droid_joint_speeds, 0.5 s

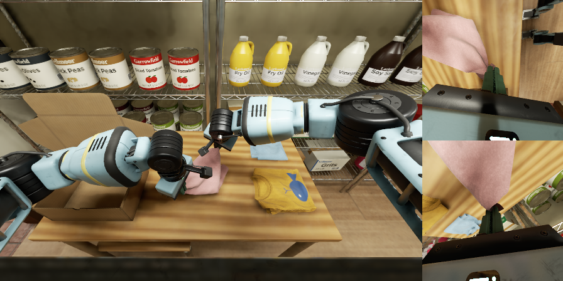R joints 102 11 -112 82 -114 63 -68, 571 -32 964, 47 -1 -88, 45 87 23, 2. L joints 77 31 -79 121 66 -97 -26, 365 92 975, 12 -2 -99, -92 36 -12, 2. Torso joints 510. Base. Head 0 44. Camera 105 0 1439, 72 0 -69, 0 -100 0

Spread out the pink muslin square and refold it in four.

[0.15, 0.29, 0.15, 0.40, 0.13, 0.18, 0.42, 0.95, 0.10, 0.06, 0.14, 0.11, 0.09, -0.11, 0.18, 0.95, 0.000, 0.000, 0.000, 0.000, 0.00, 0.00]
